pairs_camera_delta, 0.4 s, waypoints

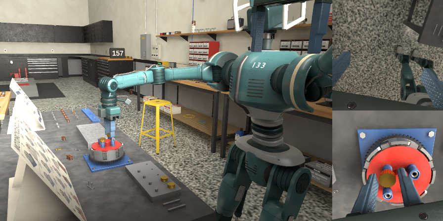R -241 97 1123, -2 97 23, 64 19 -74, 32. L 206 -115 463, -1 97 23, -46 -21 86, 110. Base. Camera 1355, 1 -97 -23

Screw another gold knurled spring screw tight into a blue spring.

R: position x=+0 y=+0 z=+0 rotation rx=+0.0 ry=+0.1 rz=+0.0 grip=-30 | L: position x=+0 y=+0 z=+0 | base forward=+0 left=+0 turn_left=+0.0
